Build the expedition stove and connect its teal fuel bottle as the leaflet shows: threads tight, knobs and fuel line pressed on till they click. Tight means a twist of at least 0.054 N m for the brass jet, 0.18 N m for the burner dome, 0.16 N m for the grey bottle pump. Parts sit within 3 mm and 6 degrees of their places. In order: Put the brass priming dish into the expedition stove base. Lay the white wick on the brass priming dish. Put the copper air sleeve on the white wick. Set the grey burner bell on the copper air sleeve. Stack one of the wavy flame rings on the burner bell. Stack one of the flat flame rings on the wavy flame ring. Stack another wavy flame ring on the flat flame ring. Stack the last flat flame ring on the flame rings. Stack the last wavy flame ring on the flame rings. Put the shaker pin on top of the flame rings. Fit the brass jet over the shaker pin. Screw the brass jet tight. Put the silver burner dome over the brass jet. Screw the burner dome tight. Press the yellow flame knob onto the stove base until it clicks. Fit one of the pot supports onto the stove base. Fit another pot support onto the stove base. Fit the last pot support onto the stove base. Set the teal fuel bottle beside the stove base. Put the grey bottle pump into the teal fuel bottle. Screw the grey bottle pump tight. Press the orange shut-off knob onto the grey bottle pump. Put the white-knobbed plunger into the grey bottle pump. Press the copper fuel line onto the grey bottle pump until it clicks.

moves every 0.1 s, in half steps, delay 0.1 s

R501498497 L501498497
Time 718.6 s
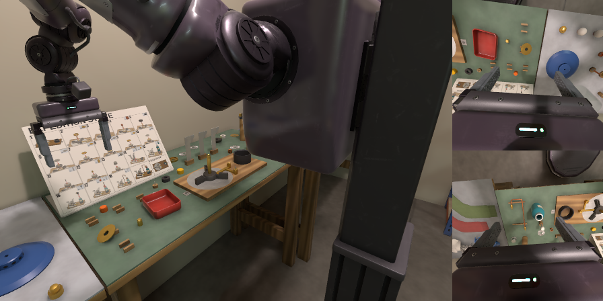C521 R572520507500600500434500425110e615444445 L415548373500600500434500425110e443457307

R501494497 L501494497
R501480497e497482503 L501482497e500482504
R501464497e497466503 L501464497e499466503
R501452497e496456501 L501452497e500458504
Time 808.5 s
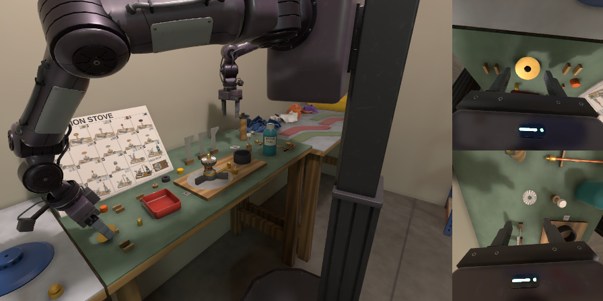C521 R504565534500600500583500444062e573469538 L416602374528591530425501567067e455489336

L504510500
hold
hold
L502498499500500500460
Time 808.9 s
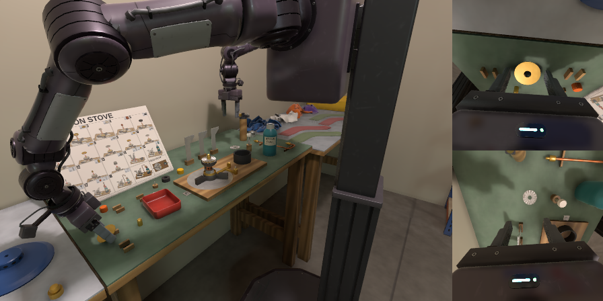C521 R504565534500600500583500444062e573469538 L416605374528591530426501567067e454491337

L502498499500500500460
L503498501500500500460
L503498501500500500460
L503498501500500500460
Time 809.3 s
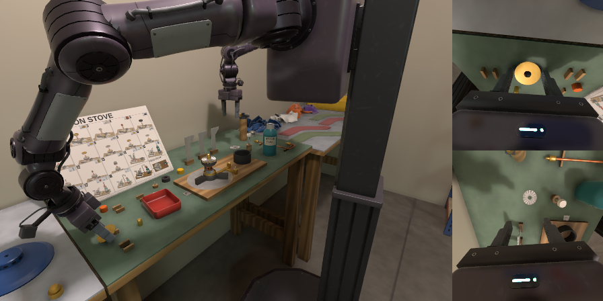C521 R504565534500600500583500444062e573469538 L416605374528591530426501567052e454491338

L502498499500500500490
L502498499500500500490
L504496499500500500490
hold
L503498501
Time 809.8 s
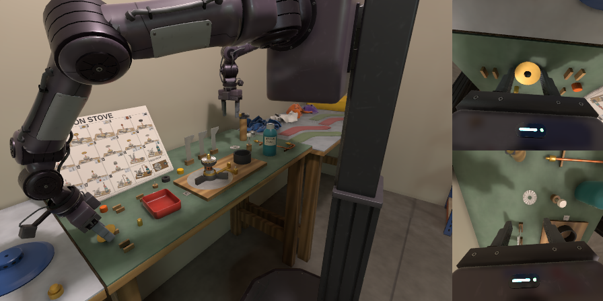C521 R504565534500600500583500444062e573469538 L416605374529591530426501567051e454491338

L503498501
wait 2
L502484499
L506470504
L528460528497500503500
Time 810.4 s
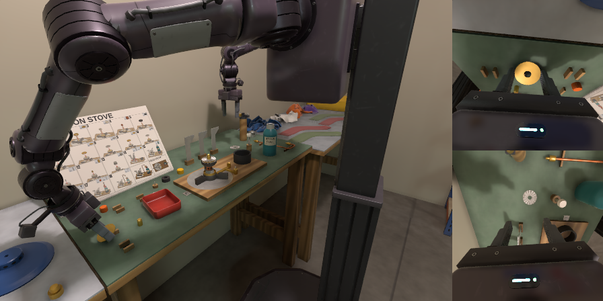C521 R504565534500600500583500444062e573469538 L416604374528591530426501567051e454490337

L550454554494500507500
L565454570493500509500
L568458573490500508500
L569462574490502508500
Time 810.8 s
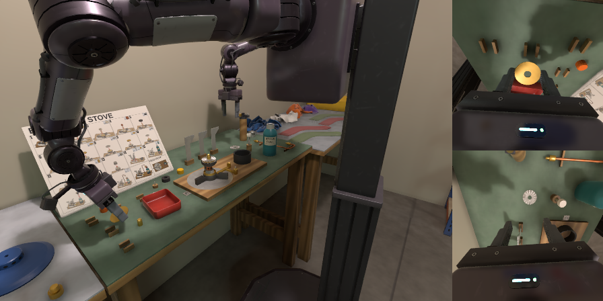C521 R504565534500600500583500444062e573469538 L425595385524593527425500567051e458485329

L567462575490502508500e493488511
L566464573492500507500e483486523
L568466573492500507500
L571468574490500508500
